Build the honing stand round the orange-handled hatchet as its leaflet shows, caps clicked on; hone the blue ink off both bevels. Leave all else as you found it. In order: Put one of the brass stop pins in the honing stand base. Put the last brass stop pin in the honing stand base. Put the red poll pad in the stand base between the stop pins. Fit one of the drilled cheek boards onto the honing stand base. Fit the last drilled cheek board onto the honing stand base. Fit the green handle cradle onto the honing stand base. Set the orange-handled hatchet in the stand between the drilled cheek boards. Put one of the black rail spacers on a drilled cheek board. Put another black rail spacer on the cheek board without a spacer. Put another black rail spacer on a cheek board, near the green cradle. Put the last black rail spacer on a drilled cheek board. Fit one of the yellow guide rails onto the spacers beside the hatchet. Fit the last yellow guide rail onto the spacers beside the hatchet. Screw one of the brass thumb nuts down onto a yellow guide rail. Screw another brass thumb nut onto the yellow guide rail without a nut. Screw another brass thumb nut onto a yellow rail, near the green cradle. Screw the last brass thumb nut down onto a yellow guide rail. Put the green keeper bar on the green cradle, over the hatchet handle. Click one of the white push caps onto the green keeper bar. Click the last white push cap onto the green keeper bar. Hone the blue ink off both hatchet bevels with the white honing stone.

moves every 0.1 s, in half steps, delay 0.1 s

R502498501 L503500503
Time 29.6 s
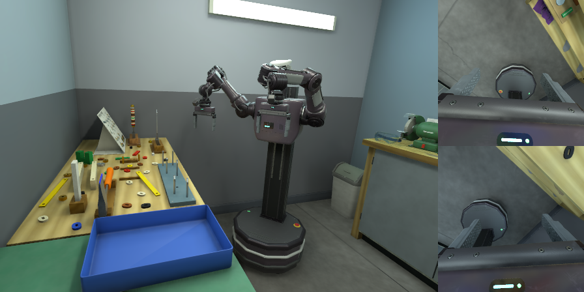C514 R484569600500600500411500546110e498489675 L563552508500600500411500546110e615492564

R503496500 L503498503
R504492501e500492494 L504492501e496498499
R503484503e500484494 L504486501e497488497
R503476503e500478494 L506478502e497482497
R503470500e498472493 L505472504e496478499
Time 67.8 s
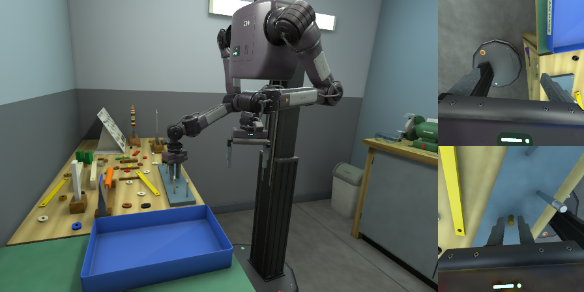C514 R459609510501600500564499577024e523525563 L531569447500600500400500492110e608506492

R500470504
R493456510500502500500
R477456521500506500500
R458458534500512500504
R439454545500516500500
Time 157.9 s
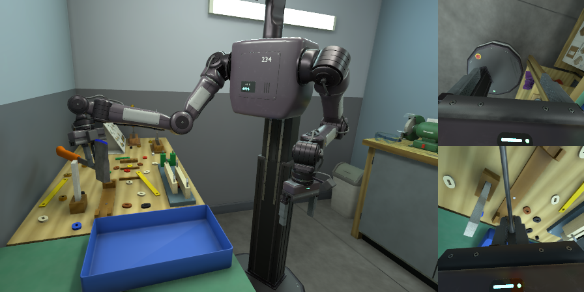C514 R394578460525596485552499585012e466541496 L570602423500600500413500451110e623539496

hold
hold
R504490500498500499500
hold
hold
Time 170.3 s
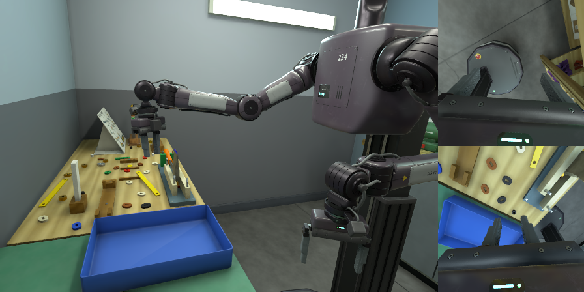C514 R451567449508600497549499587034e533524475 L575602373500600500402500521110e663539394

R542564455501474506500
R549582472499476506500
R551590488500476508500
R549592498501478506500
R546588503501480506500
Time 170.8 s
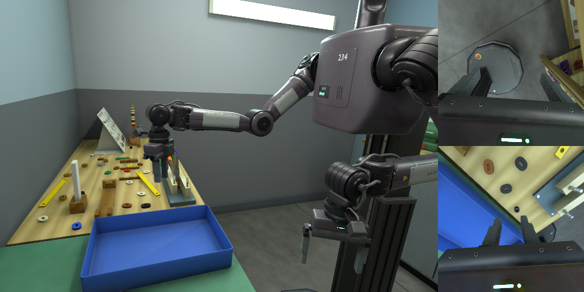C514 R463589441503600500527500596034e546539475 L576602373500600500402500521110e663539394

R538572503501484506500
R529552501501488504500
R515526501
R507508502500498500500
R502498501
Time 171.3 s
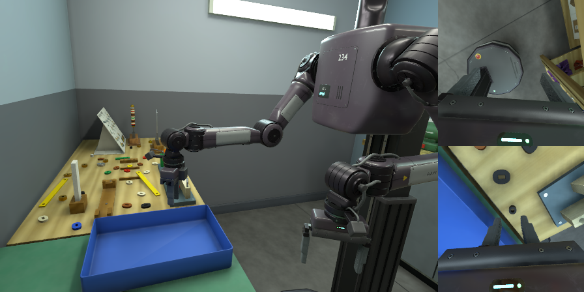C514 R469602442500600500518500598034e552545478 L576602373500600500402500521110e663539394

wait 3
R500498502
R499500504
hold
R501498504
hold
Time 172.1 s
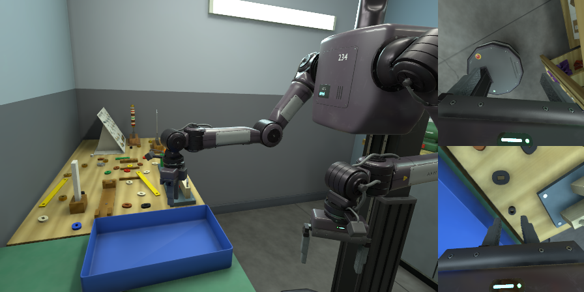C514 R469602442500600500518500598034e552545478 L575602373500600500402500521110e663539394

hold
R502520501
R503540503
R501542504498500500500e489494507
R501534504
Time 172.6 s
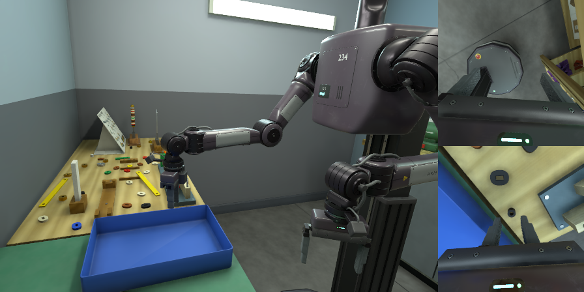C514 R469607443500600500518500598034e551544479 L576602373500600500402500521110e663539394

R502528501
R502524501
R502520501
R502520501
R502512500
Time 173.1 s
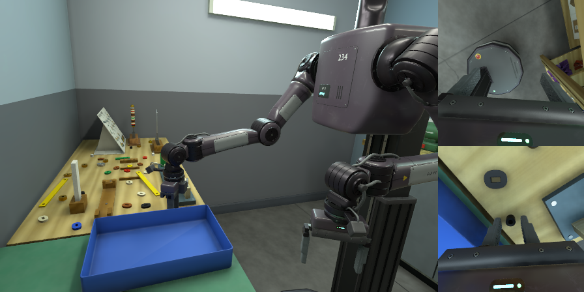C514 R469615443500600500518500598034e550543479 L575602373500600500402500521110e663539394

hold
hold
R502498501500500500466
hold
hold
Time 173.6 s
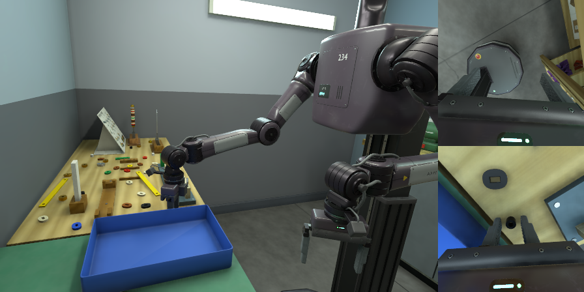C514 R469616443500600500518500598029e550543479 L576602373500600500402500521110e663539394

hold
hold
hold
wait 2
R500472502
R500446502
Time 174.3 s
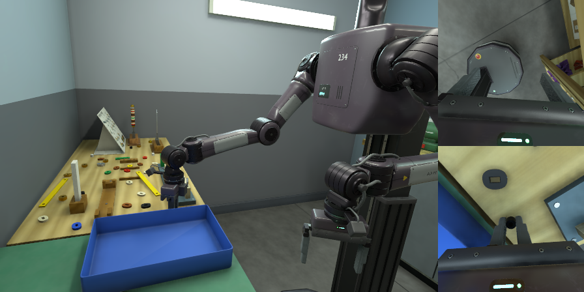C514 R469614443500600500518500598017e550544479 L575602373500600500402500521110e663539394

R500444510500508500500
R499450523500516500500
R494452536500524500500
R492452545502530500500
R492450549501534498500
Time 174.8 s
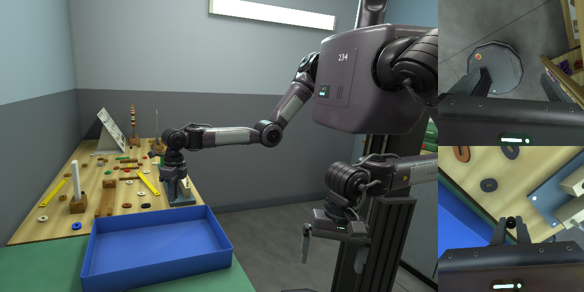C514 R468600450500600500535500594017e553546481 L576602373500600500402500521110e663539394

R492450551500534500500
R494456551500534500500
R494466551500536500500
R491474558500534500500
R489482566500534500500
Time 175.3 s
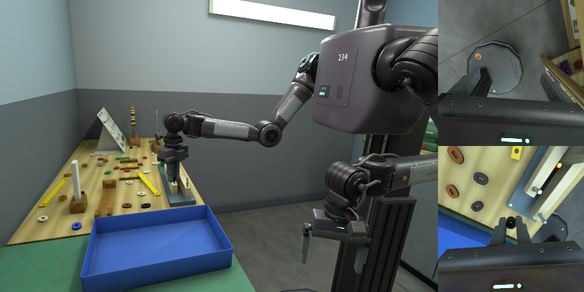C514 R465589466500600500566500575017e553546484 L576602373500600500402500521110e663539394

R488490571500534500500
R489496564500532500500
R492498551502524501500
R496498536502516501500
R498498519500510500500
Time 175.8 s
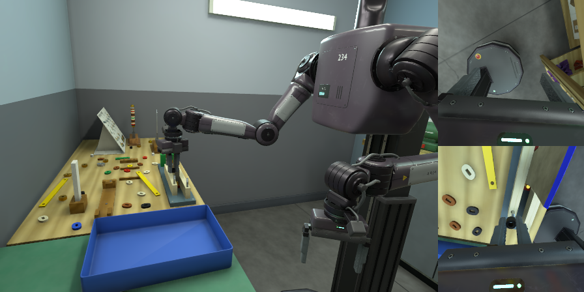C514 R462588480500600500581500558017e552546489 L575602373500600500402500521110e663539394

hold
hold
hold
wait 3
R504500499
hold
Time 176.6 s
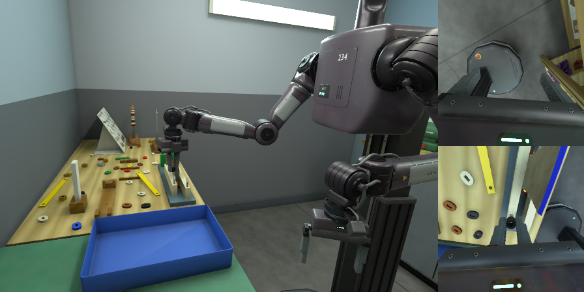C514 R462588480500600500582500557017e552546490 L575602373500600500402500521110e663539394

hold
hold
R503498497
R505502495
R507506494
R509506494
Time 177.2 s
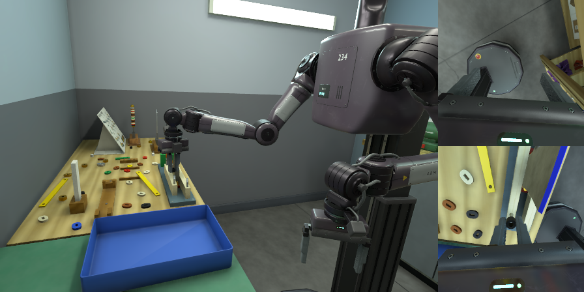C514 R463589480500600500582500557017e552547489 L575602373500600500402500521110e663539394

R508504492
R506504492
R503506497
R502510500
R502510500501500498500
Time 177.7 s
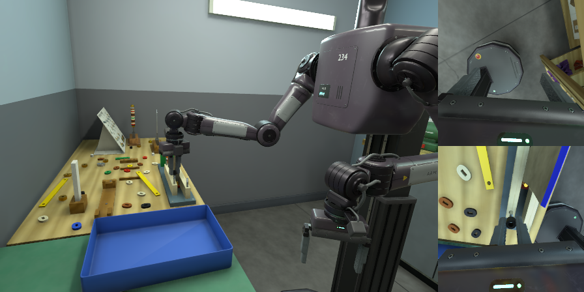C514 R464592478500600500582500557017e553547489 L575602373500600500402500521110e663539394

R502508500503500495500
R500510500502500493500
R500514500501500494500
R500510500
R500508498500500500500
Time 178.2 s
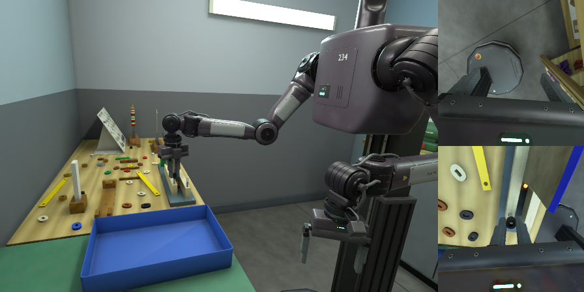C514 R464594478505600501582495557017e551546489 L575602373500600500402500521110e663539394

R500508498
R500508498500500502500
R501510498498500507500
R502510500497500511500
R504508499
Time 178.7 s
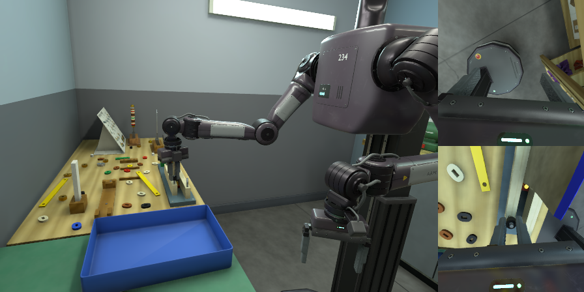C514 R464597478502600501582498557017e553547489 L575602373500600500402500521110e663539394

R504508499499500502500
R502508500
R502510500
R502510500
R502508500
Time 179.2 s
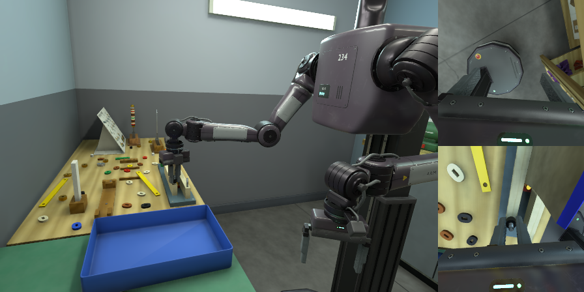C514 R464600478500600500582500557017e554548489 L575602373500600500402500521110e663539394

R502504500
hold
hold
R502502500500500500510
R502502500500500500508
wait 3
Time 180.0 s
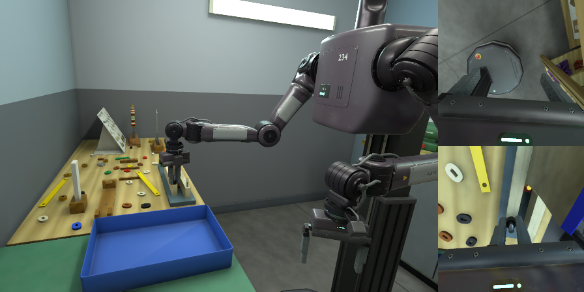C514 R464601478500600500582500557021e554548489 L576602373500600500402500521110e663539394

hold
R502490501
R502464501
R505446503
R510446506500502502500
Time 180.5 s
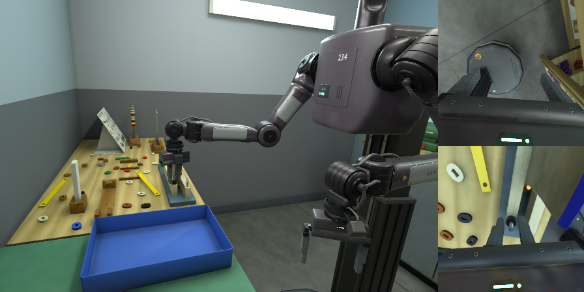C514 R464596478500600500582500557025e554548489 L575602373500600500402500521110e663539394

R518458516500506500500
R535468535500514500500
R550472554500524500509
R563472565500528500500
R565470573500530500500e547522517
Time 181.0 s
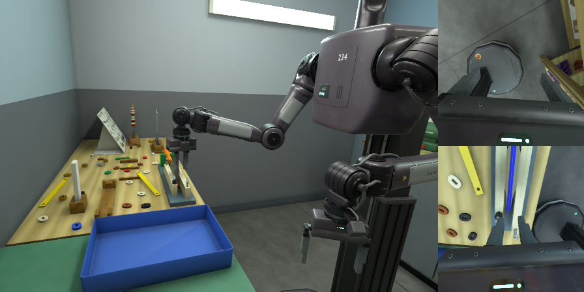C514 R473586487499600500589501545025e563553493 L575602373500600500402500521110e663539394

R560474578500532498500
R551480584500532498500
R540486589502532500500
R531490585502530500500
R521494571500524500500
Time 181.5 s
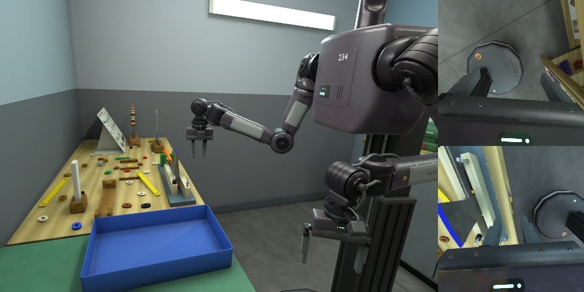C514 R487581510499600500599501516034e572556499 L575602373500600500402500521110e663539394

R513498561500518500500
R509502570501522498500
R502506584501526498500
R494514592500530500500
R484522595500532502500
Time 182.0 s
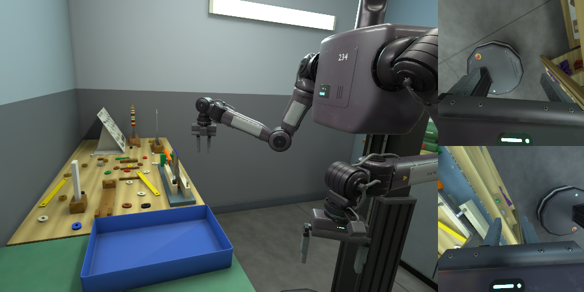C514 R489582531500600500600500494034e570555505 L575602373500600500402500521110e663539394

R475532591500532502500
R467536584500532500500
R462538581502530500500
R462536573502528501500
R471530557502522501500
